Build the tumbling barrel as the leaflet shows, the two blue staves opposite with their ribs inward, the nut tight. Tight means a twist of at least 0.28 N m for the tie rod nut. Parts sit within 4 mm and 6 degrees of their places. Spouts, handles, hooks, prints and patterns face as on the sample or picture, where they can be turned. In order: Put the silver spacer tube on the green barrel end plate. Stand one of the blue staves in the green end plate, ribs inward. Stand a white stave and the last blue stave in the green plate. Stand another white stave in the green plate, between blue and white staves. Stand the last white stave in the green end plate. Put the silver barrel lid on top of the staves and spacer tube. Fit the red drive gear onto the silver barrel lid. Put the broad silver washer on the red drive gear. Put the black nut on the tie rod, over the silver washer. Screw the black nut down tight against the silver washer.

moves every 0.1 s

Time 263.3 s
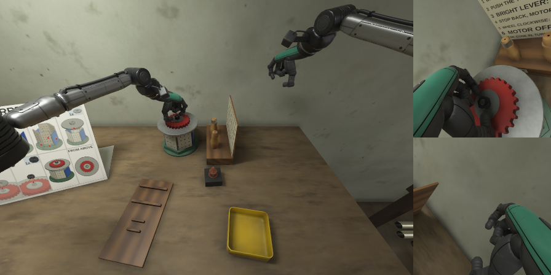C541 R563555389507599508465495594032t516514608i516580609m506543574r490540566l479539559e599520285 L467590382500600500434500425019t517477606i517430608m507456573r490460563l478461558e411539290 E500536

L499489500t500499500r500500502
L500489500l501500501
L500494499r500500501
hold
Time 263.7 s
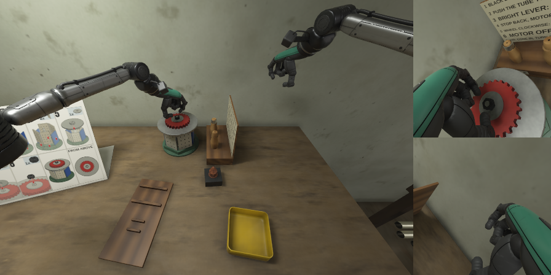C541 R563555389507599508465495594032t516514608i516580609m506543574r490540566l479539559e599520285 L466587382500600500434500425018t517476606i517430608m507457574r490460565l479461559e411538290 E500536

hold
L499486499t500503500i500498500
L498472497t499508501i499492500
L495464487t498512507i498487507
